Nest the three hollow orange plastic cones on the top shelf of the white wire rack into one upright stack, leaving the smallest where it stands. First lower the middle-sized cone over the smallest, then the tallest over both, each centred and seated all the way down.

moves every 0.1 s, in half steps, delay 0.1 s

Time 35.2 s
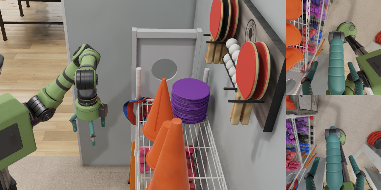C536 R406746378500600500430500428102e337699383 L461706473500600500430500428102e452667539

hold
L507500507497498496500
L517500520495496491500e512516527
L530502538491490481500e521530550
L542502555488486471500e528546567
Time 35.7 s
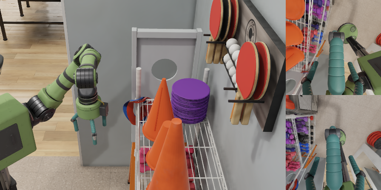C536 R406746378500600500430500428102e337699383 L465706477508600497433503425102e453669544

L552502565483484466500e527556577
L554500569481484466500
L554500569481484466500
L554500567481484466500e512570575
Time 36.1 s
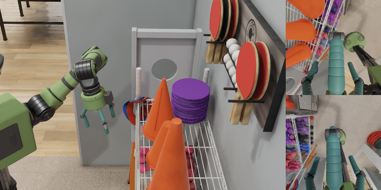C536 R406745378500600500430500428102e337699383 L474706488527595488441506419102e457680559

L554500567479484467500e516582568
L556502569479484467500e515592565
L556502571477484467500e510596559
L556502571477484467500e504598554
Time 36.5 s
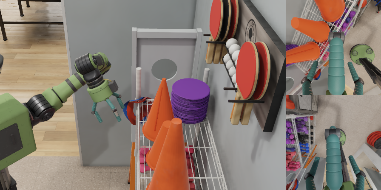C536 R406746378500600500430500428102e336699383 L485706502551583477452505412102e460696571

L554500571475484467500e495600553
L554500571475486469500e487600550
L554500571475486469500
L555500573474488469500
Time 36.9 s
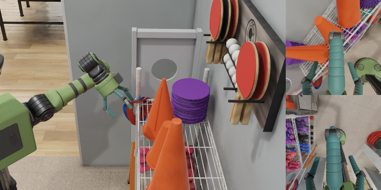C536 R406746378500600500430500428102e337699383 L494706514566569471460500408102e458715581

L555498573474488469500
L553500575472490470500
L553500573472490470500
L553500573472492470500
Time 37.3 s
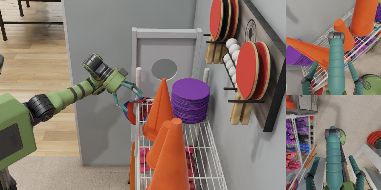C536 R406745378500600500430500428102e337699383 L504706527580549465465491407102e449734588

L553500573472492470500e433588526
L553500573470492470500e428580522
L548500566472494474500
L538498555477496477500
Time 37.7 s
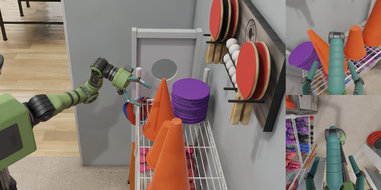C536 R406746378500600500430500428102e337699383 L513706541589527462467480408102e437749592

L525500535486498486500
hold
L503500504
hold
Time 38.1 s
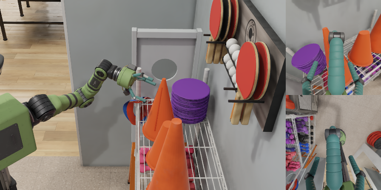C536 R406746378500600500430500428102e337699383 L517706545590519462466476409102e434753592

hold
L502500498
L517504492
L536508483
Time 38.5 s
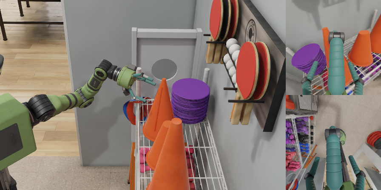C536 R406745378500600500430500428102e337699383 L517706545590519462466476409102e434753592

L557512476e522486495
L567514472500500498500e527482492
L563512473e525484492
L548510479
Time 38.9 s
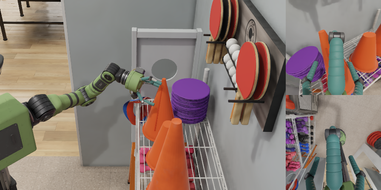C536 R406746378500600500430500428102e337699383 L530709540590518461466476409102e439749591

L527504488
hold
hold
L498498500500500500461
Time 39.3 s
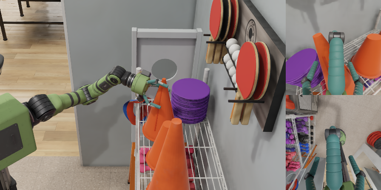C536 R406746378500600500430500428102e337699383 L532709539591518461466476409102e440748591

hold
hold
hold
hold
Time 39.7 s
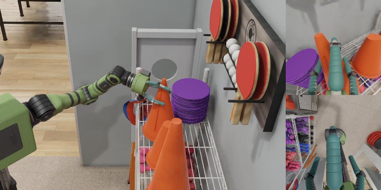C536 R406746378500600500430500428102e337699383 L531709539591518462466477409068e440748591

hold
L502502500498500500493
L502502502498500502504
hold
hold
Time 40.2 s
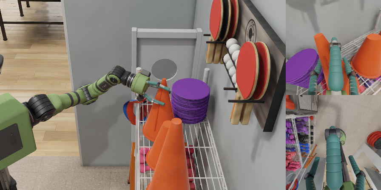C536 R405746378500600500430500428102e337699383 L532709539591518462466476409067e440748591

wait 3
L500480500
L500454500
L500418498e539450491
L499394496e543432490
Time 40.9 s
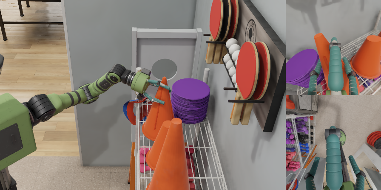C536 R406746378500600500430500428102e337699383 L532704539590519461466475409067e443743590

L499380490e546418485
L498378484
L499378478
L500380474
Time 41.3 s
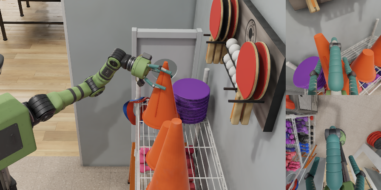C536 R406746378500600500430500428102e337699383 L532683537590519461466476409067e452727587

L502382467
L503388465
L502406469
L499428478
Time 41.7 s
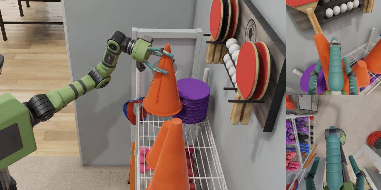C536 R406746378500600500430500428102e337699383 L532662531590519461466476409067e459710579

L498458488
hold
L500496502500500498500
hold
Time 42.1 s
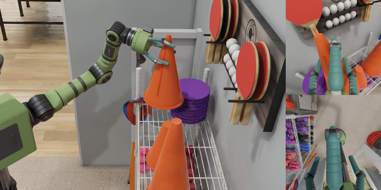C536 R406746378500600500430500428102e336699383 L532655529590519462466476409067e460706576

hold
L501500476
L503500449
L506500414
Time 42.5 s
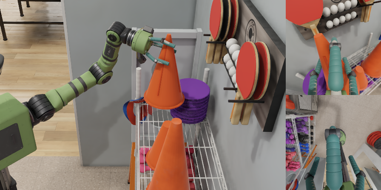C536 R406745378500600500430500428102e336699383 L532655527590518461466476409067e460705575

L507502392502500500500e513462464
L507508378
L507518378
L506548396
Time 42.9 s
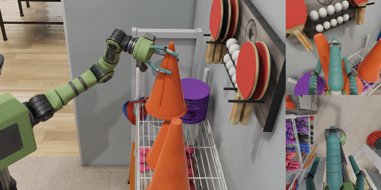C536 R406746378500600500430500428102e337699383 L534656508591518462466476409067e463699568

L505578421
L504606457
L502618484
L500624500502500500500
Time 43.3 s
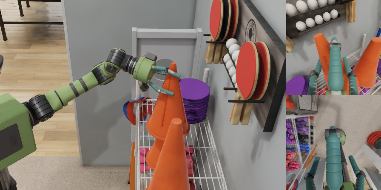C536 R406746378500600500430500428102e337699383 L535670494591518462466477409067e464705569

L498624502
L498620500
L500614498
L500594498
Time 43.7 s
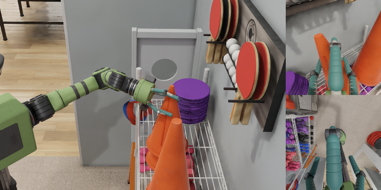C536 R406745378500600500430500428102e337699383 L535696494591517462466477409067e462715576

L500570500
L498548500
L498536500
L498522500
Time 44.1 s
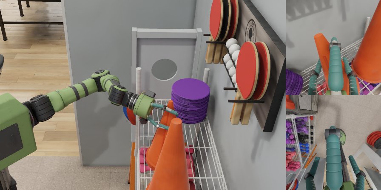C536 R406746378500600500430500428102e337699383 L535706494591518462466477409067e460719578

hold
hold
hold
L502500500
hold
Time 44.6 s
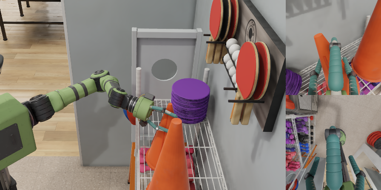C536 R406746378500600500430500428102e337699383 L535707494591518462466477409067e460719578

hold
hold
L500500502500500500534
hold
hold
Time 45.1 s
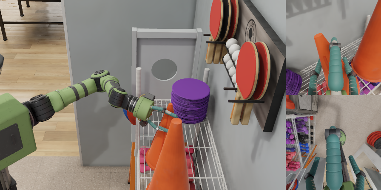C536 R406746378500600500430500428102e337699383 L535707494591518462466477409085e460719578

hold
hold
hold
L483496506
